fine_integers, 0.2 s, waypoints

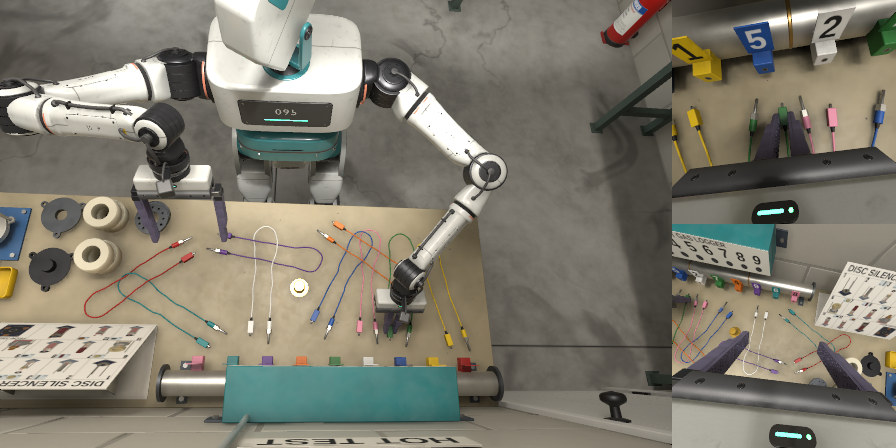R 415 -196 377, 44 1 -90, 2 -100 0, 128. L 587 297 23, 43 -1 -90, -3 -100 0, 15. Base. Camera 671 28 1214, -32 9 -94, 2 100 9
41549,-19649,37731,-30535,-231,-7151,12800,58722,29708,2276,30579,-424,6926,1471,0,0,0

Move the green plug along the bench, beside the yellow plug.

41506,-19665,37722,-30532,-231,-7158,12800,58680,30121,5476,30619,-157,6935,0,3,3,3
